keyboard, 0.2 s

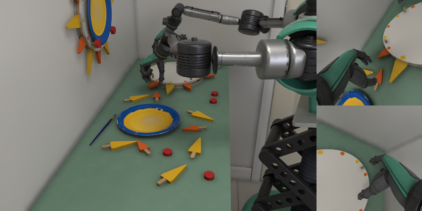R 22 521 1559, 18 98 -10, -85 20 49, 96, tips 16 -12 123, 23 106 124, 7 106 125, -10 40 66, -21 39 60. L -30 531 1253, 1 100 -1, 77 -1 -64, 50, tips 15 -14 125, 24 -80 126, 6 -80 125, -10 -40 66, -22 -39 60. Base. Camera 603, -1 46 89, 100 3 0

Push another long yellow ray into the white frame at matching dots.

L> a20 s9 e8
